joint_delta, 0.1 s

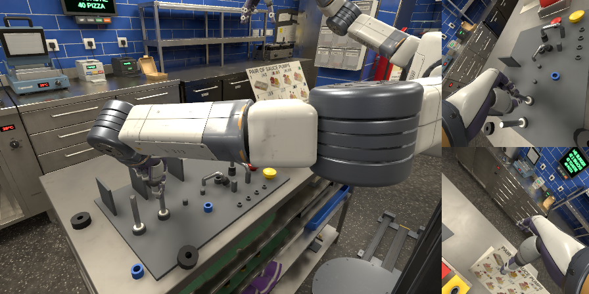R joints 113 24 -68 72 -107 101 -136, 623 -125 445, 0 0 -100, 100 0 0, 96, tips 15 -12 123, 21 106 124, 4 106 125, -13 107 122, -28 104 102. L joints 94 66 -105 59 134 -69 -76, 580 486 87, 0 -1 -100, -51 86 0, 0, tips 15 -36 124, 16 -58 125, 6 -44 71, -10 -40 63, -21 -40 57. Torso joints 661. Base. Camera 233 792 421, 46 -77 -45, -86 -51 0

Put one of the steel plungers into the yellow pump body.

L500500500500500500500500t500492497i501509497m500500496r500500497l500500498
